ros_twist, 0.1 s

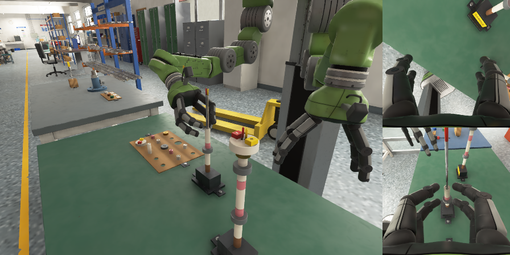R 535 293 174, -21 82 -54, 97 25 0, 23, tips 18 -20 147, 18 20 146, -18 20 146, -18 -20 146. L 376 510 156, 15 3 -99, 82 -56 11, 126, tips 18 74 147, 18 -74 147, -18 -74 147, -18 74 147. Base. Camera 718 785 404, -27 -87 -41, -95 31 -4

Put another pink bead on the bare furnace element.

right_twist: {linear: {x: 0.011, y: -0.181, z: -0.061}, angular: {x: -0.01, y: -0.01, z: -0.52}}
right_gripper: {position: 0.024}
right_thumb: {thumb_x: 0.000, thumb_y: 0.000, thumb_z: 0.000}
right_index: {index_x: 0.000, index_y: 0.000, index_z: 0.000}
right_middle: {middle_x: 0.000, middle_y: 0.000, middle_z: 0.000}
right_ring: {ring_x: 0.000, ring_y: 0.000, ring_z: 0.000}
left_twist: {linear: {x: 0.000, y: 0.000, z: 0.000}, angular: {x: 0.00, y: 0.00, z: 0.00}}
left_gripper: {position: 0.126}
left_thumb: {thumb_x: 0.000, thumb_y: 0.000, thumb_z: 0.000}
left_index: {index_x: 0.000, index_y: 0.000, index_z: 0.000}
left_middle: {middle_x: 0.000, middle_y: 0.000, middle_z: 0.000}
left_ring: {ring_x: 0.000, ring_y: 0.000, ring_z: 0.000}
cmd_vel: {linear: {x: 0.000, y: 0.000}, angular: {z: 0.00}}
